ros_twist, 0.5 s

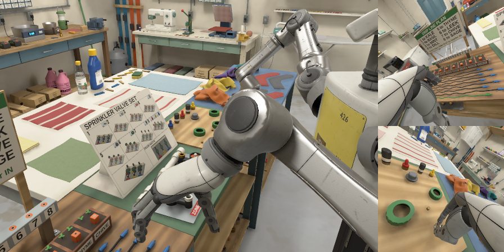R 267 -717 887, 0 0 -100, 34 -94 0, 4, tips 16 35 133, 17 63 135, 7 48 68, -11 46 60. L 561 332 1179, 0 0 -100, -100 0 0, 104, tips 9 10 133, 25 -112 135, 7 -113 135, -11 -113 131. Base. Camera 560 716 1567, -4 -89 -46, -100 4 1

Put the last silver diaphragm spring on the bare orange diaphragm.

right_twist: {linear: {x: 0.069, y: 0.122, z: 0.134}, angular: {x: -0.01, y: 0.00, z: 0.17}}
right_gripper: {position: 0.000}
right_thumb: {thumb_x: 0.000, thumb_y: 0.000, thumb_z: 0.000}
right_index: {index_x: 0.000, index_y: 0.000, index_z: 0.000}
right_middle: {middle_x: 0.000, middle_y: 0.000, middle_z: 0.000}
right_ring: {ring_x: 0.000, ring_y: 0.000, ring_z: 0.000}
left_twist: {linear: {x: -0.001, y: 0.002, z: 0.000}, angular: {x: 0.00, y: 0.00, z: 0.00}}
left_gripper: {position: 0.104}
left_thumb: {thumb_x: 0.000, thumb_y: 0.000, thumb_z: 0.000}
left_index: {index_x: 0.000, index_y: 0.000, index_z: 0.000}
left_middle: {middle_x: 0.000, middle_y: 0.000, middle_z: 0.000}
left_ring: {ring_x: 0.000, ring_y: 0.000, ring_z: 0.000}
cmd_vel: {linear: {x: 0.000, y: 0.000}, angular: {z: 0.000}}
